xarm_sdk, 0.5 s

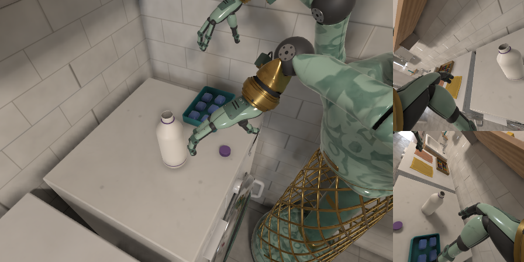R 317 -327 327, 0 0 -100, 100 0 0, 81, tips 13 -10 103, 18 89 104, 3 90 105. L 421 -33 286, 0 0 -100, -100 0 0, 81, tips 12 28 93, 18 -107 92, 3 -106 95. Camera 550 242 662, -17 -64 -75, -95 30 -4
right.set_servo_cartesian([317.3, -327.0, 327.3, -179.9, -0.1, 90.0])
right.set_gripper_position(850)
right.move_thumb(12.6, -10.3, 103.3)
right.move_index(17.8, 89.0, 104.3)
right.move_middle(3.4, 89.6, 105.3)
left.set_servo_cartesian([421.3, -33.4, 286.5, 179.9, 0.1, -90.0])
left.set_gripper_position(850)
left.move_thumb(12.3, 28.3, 92.6)
left.move_index(17.9, -107.1, 92.4)
left.move_middle(3.4, -105.6, 95.1)

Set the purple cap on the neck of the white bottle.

right.set_servo_cartesian([319.7, -322.2, 316.9, -179.8, -0.2, 90.5])
right.set_gripper_position(735)
right.move_thumb(12.6, 0.7, 104.3)
right.move_index(17.8, 78.0, 105.3)
right.move_middle(3.4, 77.6, 105.3)
left.set_servo_cartesian([424.1, -37.7, 283.5, 180.2, -3.4, -89.5])
left.move_thumb(12.7, 30.6, 89.5)
left.move_index(17.9, -109.2, 90.6)
left.move_middle(3.4, -110.7, 90.5)
